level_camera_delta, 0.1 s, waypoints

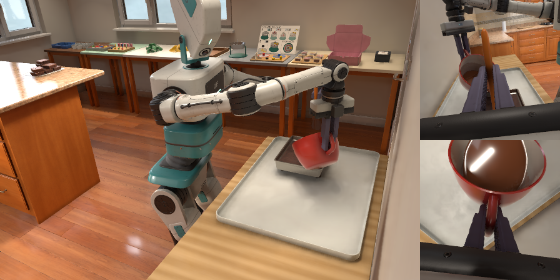R 362 549 1022, 2 100 2, 98 -2 21, 14. L 411 488 1355, -48 4 -88, -88 0 48, 12. Base. Camera 762, -3 44 90, 100 7 0

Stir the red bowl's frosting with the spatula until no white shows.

R495484516487500497486 L499500501500499499488 B500500500
